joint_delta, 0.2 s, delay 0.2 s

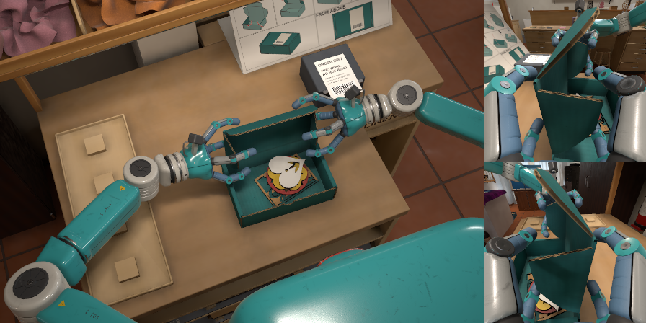R joints 39 46 -43 98 127 -40 65, 468 -69 142, 11 98 -18, 68 -20 -70, 92, tips 0 -53 123, 53 0 123, 0 53 123, -53 0 123. L joints 55 56 -68 97 -17 31 -142, 473 73 143, 10 -98 -18, -69 -20 69, 92, tips 0 53 123, 53 0 123, 0 -53 123, -53 0 123. Torso joints 466. Base. Camera -56 225 1168, 43 -13 -89, -33 -94 -2

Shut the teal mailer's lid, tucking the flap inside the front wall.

R500511491510511511494501t500500500i500500500m500500500r500500500 L491511504508501504496501t500501500i500500500m500499499r500500500
